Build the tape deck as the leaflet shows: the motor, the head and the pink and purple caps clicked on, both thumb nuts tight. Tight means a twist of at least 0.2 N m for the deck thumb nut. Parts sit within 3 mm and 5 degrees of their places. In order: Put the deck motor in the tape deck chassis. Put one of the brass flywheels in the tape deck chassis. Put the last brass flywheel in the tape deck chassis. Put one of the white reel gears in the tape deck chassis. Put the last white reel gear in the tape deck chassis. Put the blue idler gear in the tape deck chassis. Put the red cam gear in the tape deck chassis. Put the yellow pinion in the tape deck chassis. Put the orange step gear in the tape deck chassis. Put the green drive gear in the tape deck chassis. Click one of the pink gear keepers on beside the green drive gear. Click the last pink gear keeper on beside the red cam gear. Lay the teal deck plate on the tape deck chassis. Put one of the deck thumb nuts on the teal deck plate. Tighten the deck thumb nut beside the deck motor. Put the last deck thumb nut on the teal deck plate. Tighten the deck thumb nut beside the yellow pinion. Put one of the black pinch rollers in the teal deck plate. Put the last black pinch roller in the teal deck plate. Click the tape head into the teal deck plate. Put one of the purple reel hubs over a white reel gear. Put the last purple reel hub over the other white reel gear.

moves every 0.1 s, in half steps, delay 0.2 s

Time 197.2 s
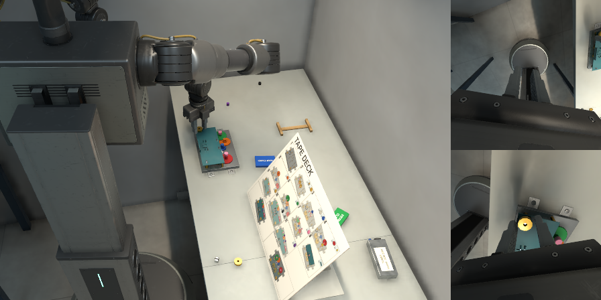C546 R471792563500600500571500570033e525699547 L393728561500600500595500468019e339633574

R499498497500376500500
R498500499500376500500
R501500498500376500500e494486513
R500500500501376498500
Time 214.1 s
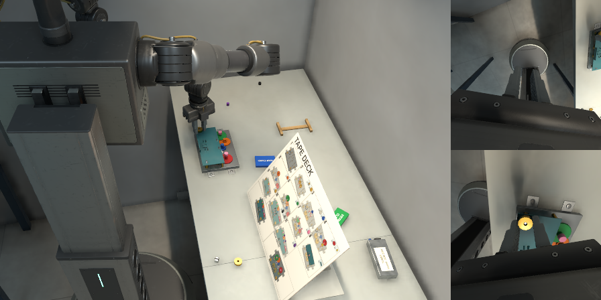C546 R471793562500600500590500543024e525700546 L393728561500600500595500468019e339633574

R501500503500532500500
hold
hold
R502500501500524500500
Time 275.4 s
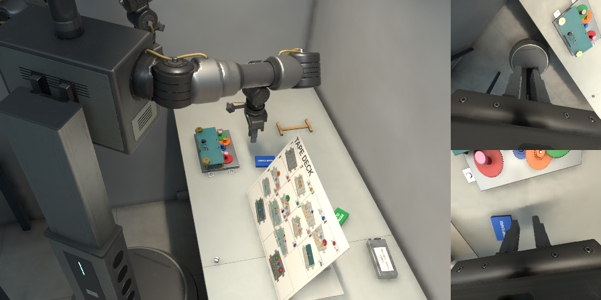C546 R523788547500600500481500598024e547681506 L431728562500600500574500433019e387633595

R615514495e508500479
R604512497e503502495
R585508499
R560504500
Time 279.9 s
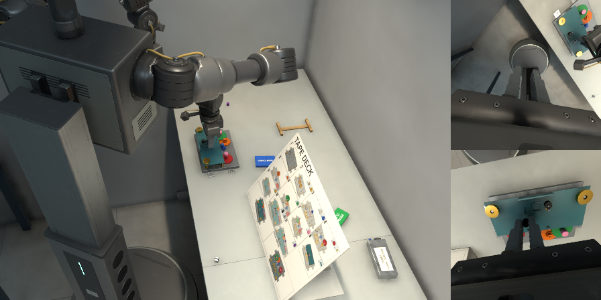C546 R479787538500600500473500596012e532690526 L431728562500600500574500433019e387633595

hold
hold
R500500500
hold
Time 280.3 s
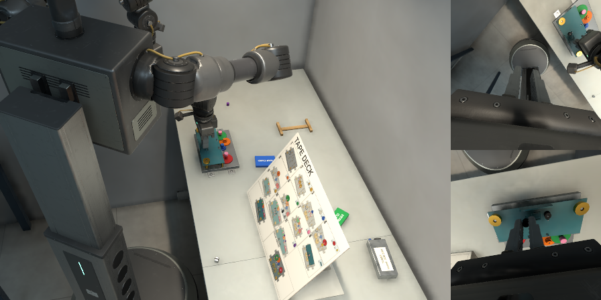C546 R477787538500600500473500596012e530691528 L431728562500600500574500433019e387633595

R500502500
R500506500
R500510500
R500512500
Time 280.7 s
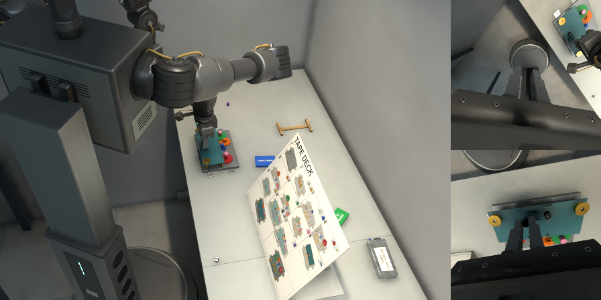C546 R477788538500600500473500596012e530691528 L431728562500600500574500433019e387633595

R501510498
R499508497
R498508499
R500506500
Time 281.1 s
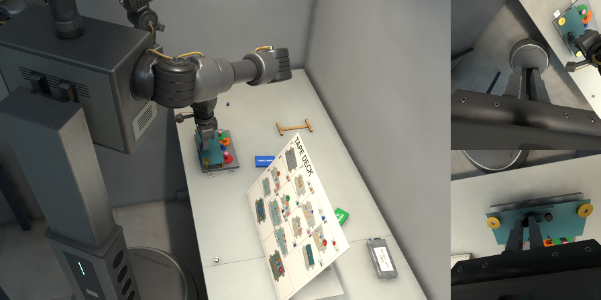C546 R477790538500600500473500596012e530692527 L431728562500600500574500433019e387633595

R500504500
hold
hold
hold
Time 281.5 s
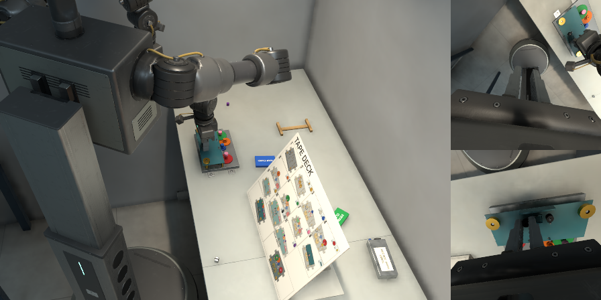C546 R477791538500600500473500596012e530693527 L431728562500600500574500433019e387633595

R500504500
R500508500
R500510500
R498510499
R498508499
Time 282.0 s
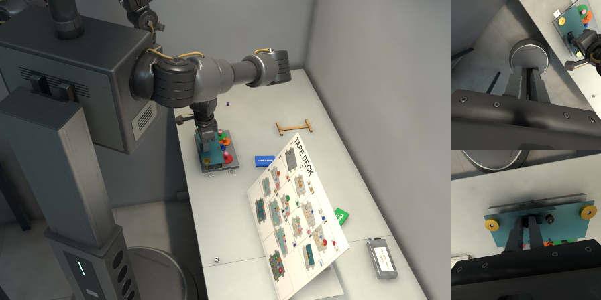C546 R477792538500600500473500596012e530694526 L431728562500600500574500433019e387633595

R498504499500500500510
R500504500499500502507
hold
R500500500500500500500
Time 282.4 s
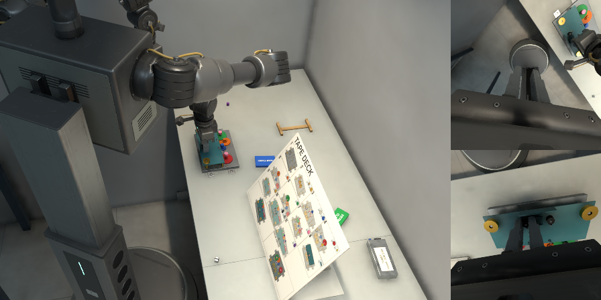C546 R477793538500600500473500596019e530695526 L431728562500600500574500433019e387633595

hold
hold
hold
R501480498
R503458493500494500503
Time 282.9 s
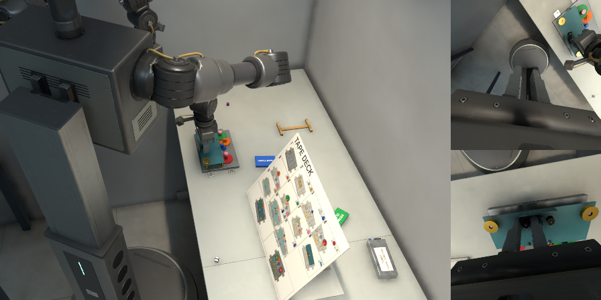C546 R477793538500600500473500596019e530695526 L431728562500600500574500433019e387633595

R515452469500474500500
R528462442500450500500
R538486421500434500500
R542506416500428500500e547500434
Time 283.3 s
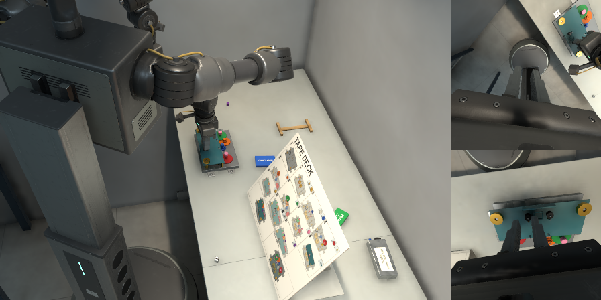C546 R479785533500600500461500592022e535689523 L431728562500600500574500433019e387633595

R540514422500434500500
R533512436500446500500
R520508454500462500500
R510504474500476500500
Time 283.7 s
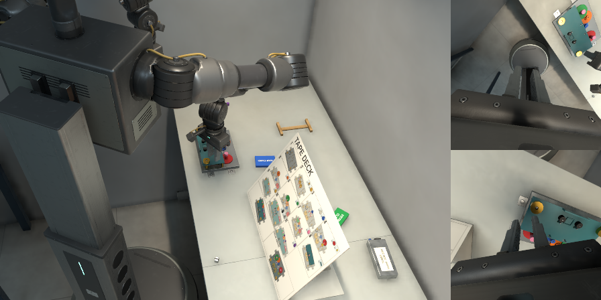C546 R486785519500600501426500567022e542689513 L431728561500600500574500433019e387633595

R505502489
hold
hold
hold
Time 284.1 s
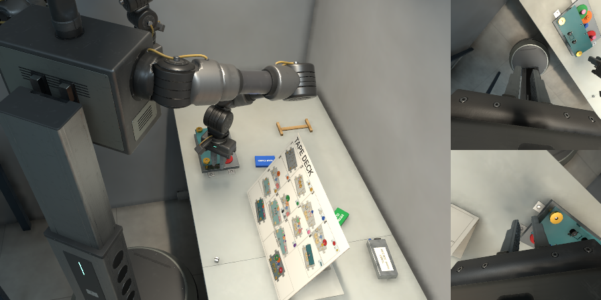C546 R489787512500600501414500551022e546691505 L431728562500600500574500433019e387633595

hold
B500500499
B498500492
B494500478
B490500461
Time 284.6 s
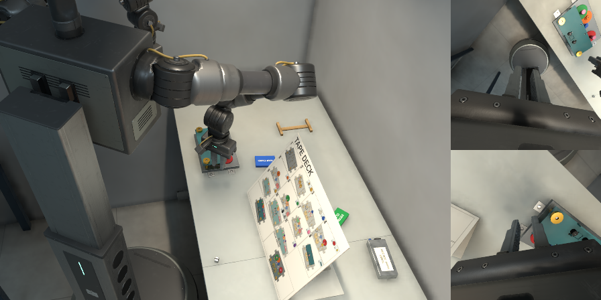C546 R489787512500600501415500552022e545691505 L431728562500600500574500432019e387633595

R501498494500500500500 L503498493 B487501446
R502498492 B485501435
R501500494 B483501431
B482501430
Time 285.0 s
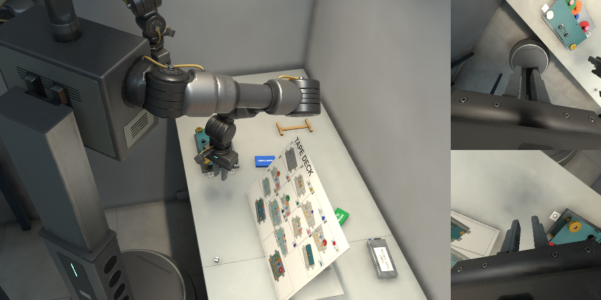C546 R491787496500600500422500562022e546690486 L440728553500600500565500424019e398633592

B483501431
R497498501 B485501437
B487501447
B490501461
